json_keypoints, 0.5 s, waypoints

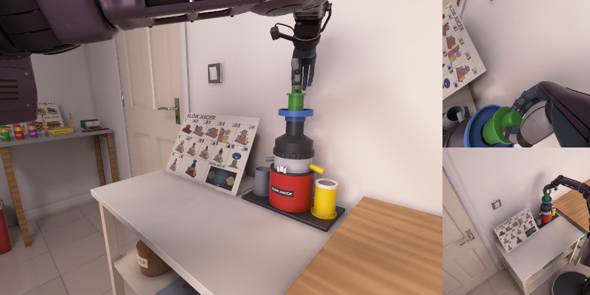R 530 -504 372, 2 0 -100, 100 0 2, 21, tips 13 22 104, 18 56 105, 3 56 105, -10 50 102, -24 52 92. Base. Camera -184 -457 367, 94 24 -24, 24 -97 -2
{"arm": {"points": [528.2, -504.1, 492.0, 509.3, -503.7, 371.7, 550.7, -503.9, 372.3], "thumb": [12.5, 22.3, 104.1], "index": [17.5, 56.5, 105.2], "middle": [2.7, 56.1, 105.0], "ring": [-10.4, 50.0, 102.1], "little": [-23.6, 51.9, 92.0]}, "base": [0.0, 0.0, 0.000]}

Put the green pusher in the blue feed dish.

{"arm": {"points": [528.2, -504.1, 480.0, 516.8, -503.8, 359.8, 543.2, -503.8, 360.2], "thumb": [13.6, 36.6, 99.5], "index": [17.0, 46.9, 102.7], "middle": [3.3, 51.0, 103.3], "ring": [-10.4, 50.2, 102.1]}, "base": [0.0, 0.1, 0.000]}
